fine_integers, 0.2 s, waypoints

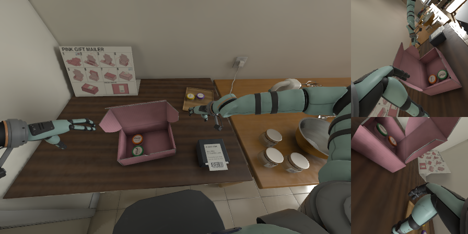R 498 -215 97, 23 -15 -96, 61 79 2, 72, tips 13 -3 104, 18 81 105, 3 82 105. L 389 249 231, 20 -8 -98, -48 86 -17, 81, tips 13 10 103, 17 -87 105, 3 -90 105. Base. Head -11 43. Camera 154 -15 581, 59 -14 -79, -19 -98 3
49823,-21537,9681,9271,27155,-998,7219,1277,-313,10425,1793,8143,10525,306,8188,10537,38865,24852,23147,-7668,28574,-1937,8060,1284,1035,10329,1746,-8706,10492,314,-8962,10535,0,0,0,-1896,7579

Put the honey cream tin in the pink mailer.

54738,-22989,9232,10412,26666,-1280,7214,1284,-287,10429,1789,8163,10521,311,8209,10536,38836,24856,23148,-7665,28575,-1939,8042,1275,1045,10339,1746,-8891,10475,319,-8943,10537,10,-4,0,-1879,7577
